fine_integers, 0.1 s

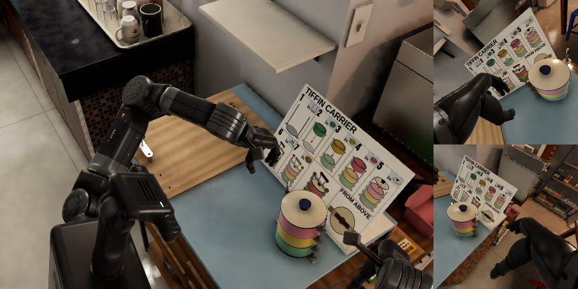R 585 -228 256, -11 27 -96, 92 39 0, 96, tips 15 -12 123, 21 106 124, 4 106 125, -13 107 122, -28 104 102. L 537 128 233, 2 -2 -100, -99 -14 -1, 40, tips 15 -20 124, 24 -75 125, 6 -75 126, -10 -40 66, -22 -39 59. Base. Camera 111 -484 1088, 30 62 -73, 90 -43 1
58486,-22823,25586,-15874,-24108,-2410,9600,1494,-1203,12307,2110,10564,12424,396,10633,12532,-1253,10668,12163,-2814,10436,10223,53669,12761,23342,23648,-20553,437,3997,1501,-1969,12408,2373,-7457,12534,617,-7475,12555,-1002,-4003,6614,-2157,-3882,5918,0,0,0

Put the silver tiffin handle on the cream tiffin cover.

58497,-22785,25587,-15880,-24117,-2392,9600,1492,-1200,12307,2112,10562,12425,393,10631,12533,-1256,10666,12164,-2816,10434,10224,50879,17840,22895,23626,-20547,326,3947,1516,-1975,12414,2375,-7451,12503,613,-7469,12559,-1011,-3984,6551,-2099,-3899,5831,10,-16,0
